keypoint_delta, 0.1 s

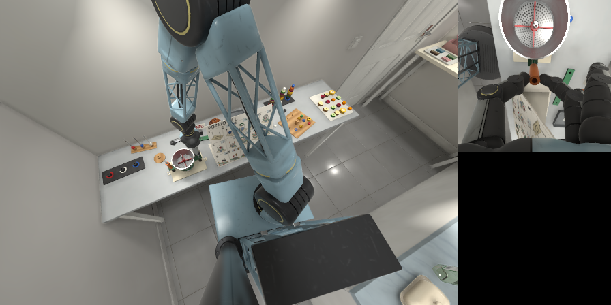R -200 789 429, -3 100 4, -40 -4 91, 15, tips 0 -20 176, 30 106 171, 0 18 178, -30 95 177. Base. Camera 983, 0 89 45, 100 0 0

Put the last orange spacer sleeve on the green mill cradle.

R501529500494500513505501487t500508497i500502499m500486495r500501499 B500500500
